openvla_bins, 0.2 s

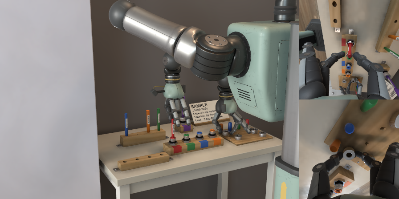R 337 137 1793, 5 96 26, 93 5 -36, 30, tips 0 -25 145, 23 99 132, 0 23 147, -23 102 129. L 93 76 1616, 2 98 22, -39 -19 90, 20, tips 0 19 145, 23 -91 138, 0 -18 147, -23 -87 141. Base. Camera 647, -2 -96 -27

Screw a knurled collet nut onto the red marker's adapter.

123 114 121 128 131 129 24 128 134 126 128 122 133 128 119 125 128 123 132 119 112 128 128 126 127 50 128 128 128 128 125 125 128 128 128 128 124 125 128 128 128
